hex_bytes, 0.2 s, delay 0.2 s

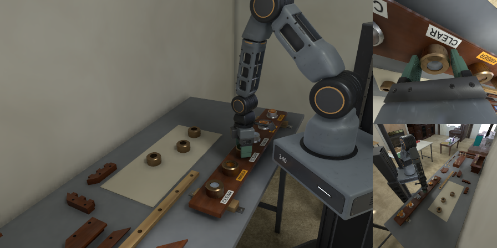R 178 608 975, 0 100 -1, 8 -1 -100, 65. Base. Camera 1474, -3 45 89, 100 6 0

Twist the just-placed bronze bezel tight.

7FB7F57F77F780425F500800800800
